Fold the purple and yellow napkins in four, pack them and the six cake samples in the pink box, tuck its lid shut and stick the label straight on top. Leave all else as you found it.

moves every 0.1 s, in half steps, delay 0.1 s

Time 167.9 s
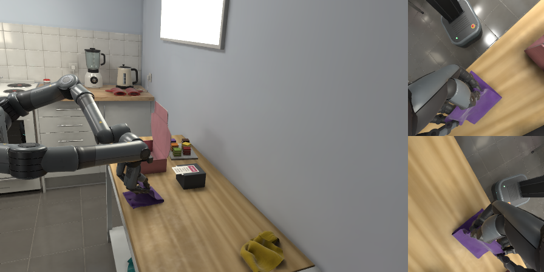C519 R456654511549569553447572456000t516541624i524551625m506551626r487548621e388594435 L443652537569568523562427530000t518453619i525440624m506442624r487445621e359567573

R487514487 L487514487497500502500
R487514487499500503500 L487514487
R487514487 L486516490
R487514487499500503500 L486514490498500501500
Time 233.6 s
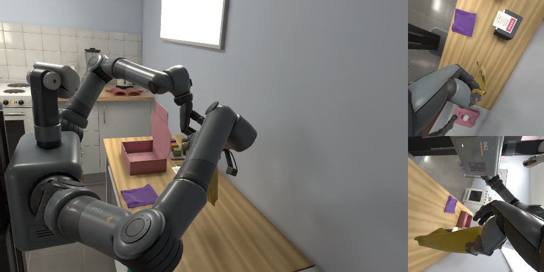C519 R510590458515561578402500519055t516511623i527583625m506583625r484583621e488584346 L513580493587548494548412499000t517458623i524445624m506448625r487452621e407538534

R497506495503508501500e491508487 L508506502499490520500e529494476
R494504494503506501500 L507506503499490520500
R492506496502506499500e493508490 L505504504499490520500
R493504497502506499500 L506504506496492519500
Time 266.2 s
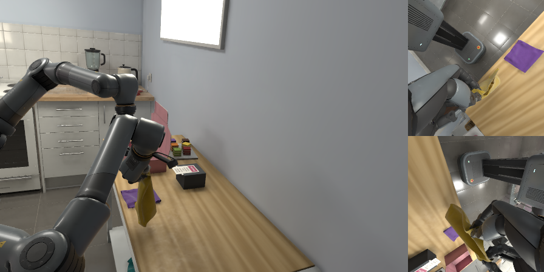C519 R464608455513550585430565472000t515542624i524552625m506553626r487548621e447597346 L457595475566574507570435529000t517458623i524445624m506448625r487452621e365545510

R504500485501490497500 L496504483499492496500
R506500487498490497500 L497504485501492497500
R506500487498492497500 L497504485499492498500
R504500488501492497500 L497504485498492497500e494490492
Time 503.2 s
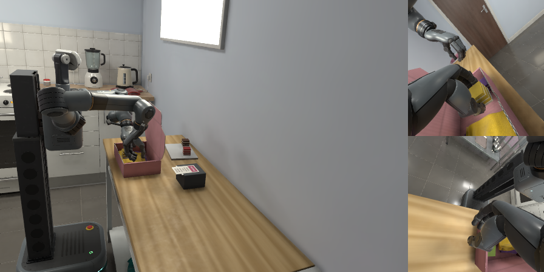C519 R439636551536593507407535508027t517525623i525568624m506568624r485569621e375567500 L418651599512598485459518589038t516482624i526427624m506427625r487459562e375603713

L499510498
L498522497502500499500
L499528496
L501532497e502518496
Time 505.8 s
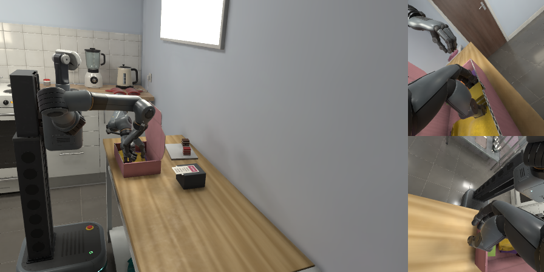C519 R439636551536593507407535508027t517525623i525568624m506568624r485569621e375567500 L417664598512598486459518589050t517487624i527420624m506420625r487460567e375612711

L498476501
L498468501i500499500m500499500
L501460502
L504454507t500501500i500498500m500498500
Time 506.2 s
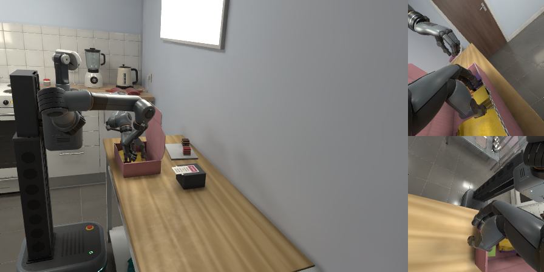C519 R439636551536593507407535508027t517525623i525568624m506568624r485569621e375567500 L417658598512598486459518589051t517487624i527420624m506420625r487460567e375608712

L507446517498500501500m500499500
L506442527497500499500t500502500m500498500
L504442543494500499500m500499500
L502442554490500499500t500502500i500499500m500499500
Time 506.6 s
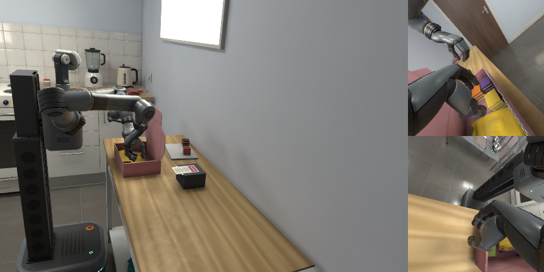C519 R439636551536593507407535508027t517525623i525568624m506568624r485569621e375567500 L419646603512598484459520589054t517488624i527418624m506418625r487460567e373600715

L502448557490502499500
L502458549491502501500
L502476528e471478517
L501494509
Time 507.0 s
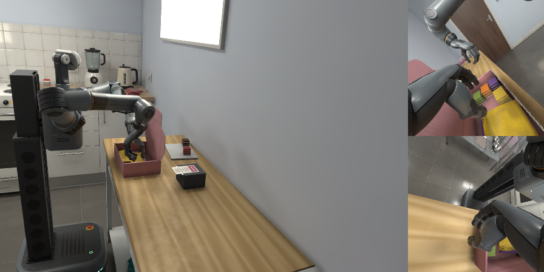C519 R439636551536593507407535508027t517525623i525568624m506568624r485569621e375567500 L419635614512596476459527587055t516489624i527418624m506417625r487460567e362592723

L500500500
hold
L498498504i500499500m500499500
L494490521
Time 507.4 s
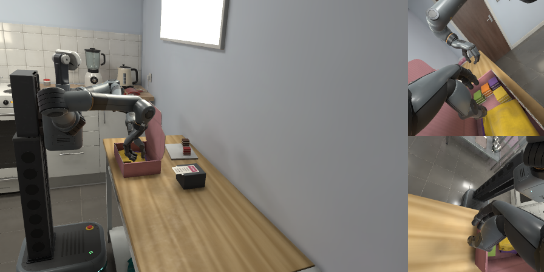C519 R439636551536593507407535508027t517525623i525568624m506568624r485569621e375567500 L419635614512596477459526588056t516489624i527418624m506417625r487460567e360591724

L488482539497500499500t500501500
L483476554
L481472565498500501500m500499500
L478470575498502501500
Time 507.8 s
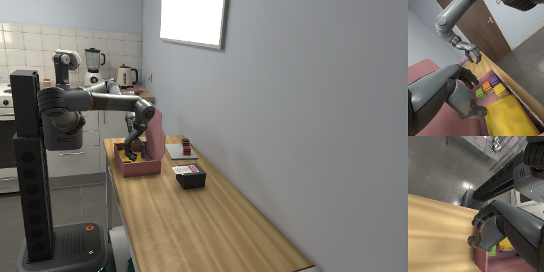C519 R439636551536593507407535508027t517525623i525568624m506568624r485569621e375567500 L416630623512596475459528587057t516490624i527417624m506417625r487460567e352589728

L476470583498502501500e411490525
L475474589e410486517
L473480590e411488511
L474488592e414488504
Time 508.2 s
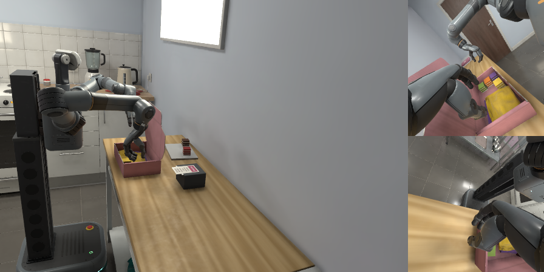C519 R439636551536593507407535508027t517525623i525568624m506568624r485569621e375567500 L411624641512596473460529587057t516490624i527417624m506416624r487460567e333587734

L474494592
L473498593
L473500593
L479504595
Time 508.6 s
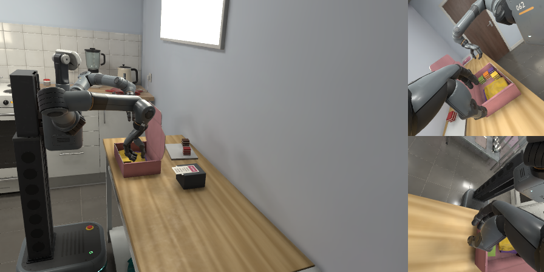C519 R439636551536593507407535508027t517525623i525568624m506568624r485569621e375567500 L404623661512595473460530587057t516490624i527417624m506416624r487460567e314584734

L489510596
L510518592
L533522586
L553526575
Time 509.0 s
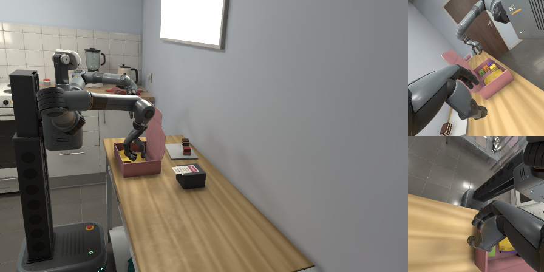C519 R439636551536593507407535508027t517525623i525568624m506568624r485569621e375567500 L404625681512595473461530587057t516490624i527417624m506416624r487460567e306582732

L567526564e560534518
L578522549503500498500e569530514
L585518537508500494500e576532509
L588516528512498492500
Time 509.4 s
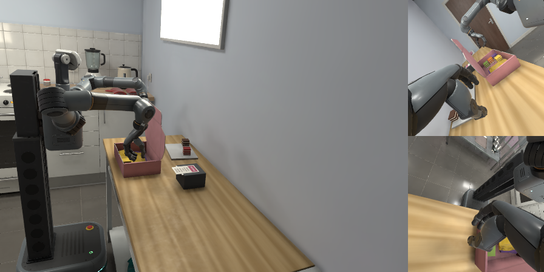C519 R439636551536593507407535508027t517525623i525568624m506568624r485569621e375567500 L419630694512596474461529588058t516490624i527417624m506416624r487460567e318589735

L592516518511498491500
L593516510509500489500
L593518503509500489500
L594520497508500490500e580518480
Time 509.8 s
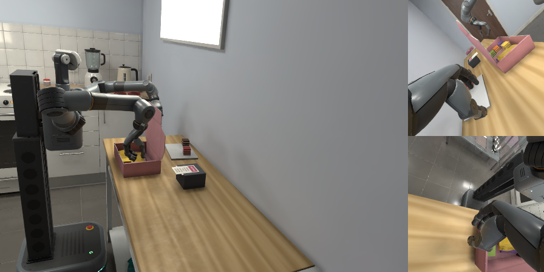C519 R439636551536593507407535508027t517525623i525568624m506568624r485569621e375567500 L439634698518596481463525590058t516490624i527417624m506416624r487460567e335596735

L594522493509502489500
L590526488509502489500
L588530485509502489500
L584530482509502489500
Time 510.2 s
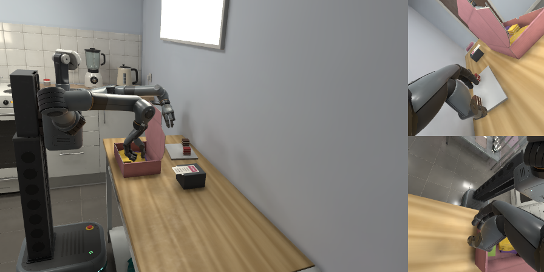C519 R439636551536593507407535508027t517525623i525568624m506568624r485569621e375567500 L459640697524596486466522592058t516490624i527417624m506416624r487460567e353601729

L578530480508502490500
L570526480504502492500
L562524481503502493500m500501500
L551520483503500493500
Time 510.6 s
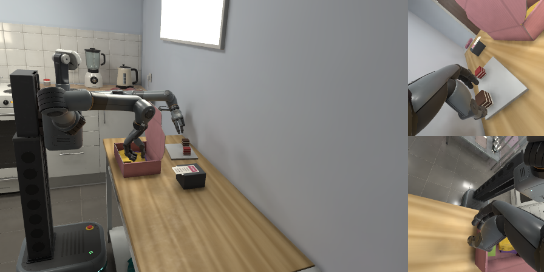C519 R439636551536593507407535508027t517525623i525568624m506568624r485569621e375567500 L476646693529595490470520593058t516490624i527417624m506416624r487460567e369605719

L543516486501500494500
L534512489
L523510492502502496500
L511506495
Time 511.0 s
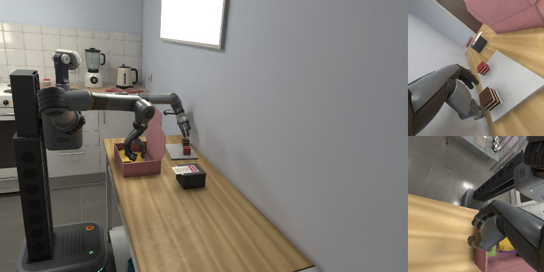C519 R439636551536593507407535508027t517525623i525568624m506568624r485569621e375567500 L484649690532594490471520594057t516490624i527417624m506417625r487460567e378607709

L503502498
hold
hold
L502508499
L503518498
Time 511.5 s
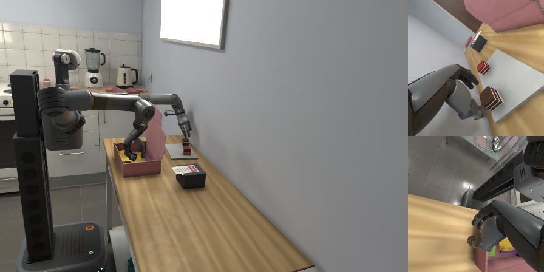C519 R439636551536593507407535508027t517525623i525568624m506568624r485569621e375567500 L485650690533594491472519594057t516490624i527417624m506417625r487460567e379607707

L506524494
L506528494500502500500e513506484
L504528495e510504486
L502526496
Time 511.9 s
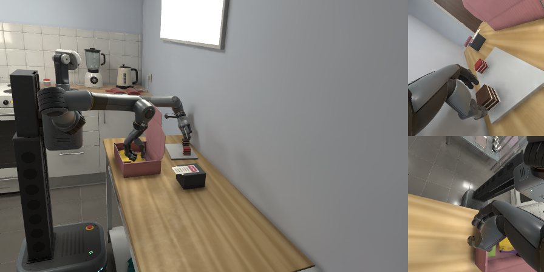C519 R439636551536593507407535508027t517525623i525568624m506568624r485569621e375567500 L487655689533594490472519594057t516490624i527417624m506417625r487460567e381609705

L502524499
L500520500
L499514498
L500510500
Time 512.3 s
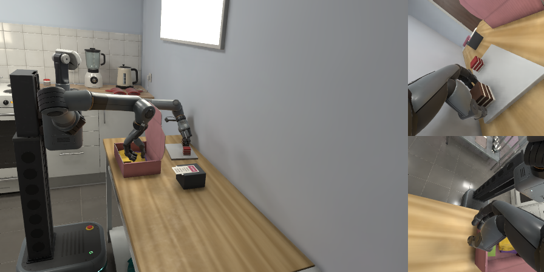C519 R439636551536593507407535508027t517525623i525568624m506568624r485569621e375567500 L487660688533594490473519594057t516490624i527417624m506417625r487460567e382611703

hold
hold
hold
Lt500495500i499505500m500505500
hold
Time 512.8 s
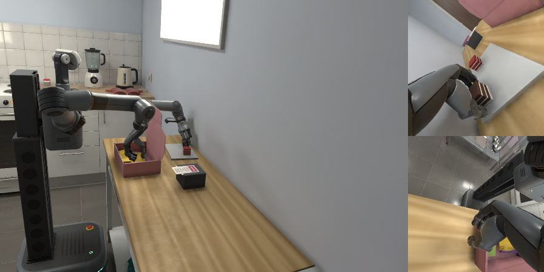C519 R439636551536593507407535508027t517525623i525568624m506568624r485569621e375567500 L487662688533594490473519594057t516490624i527417624m506417625r487460567e382611703

Li500505500m500505500
Lt500496500i500505500m500505500
Lt500496500i500505500m500505500
Lt500496500m500505500
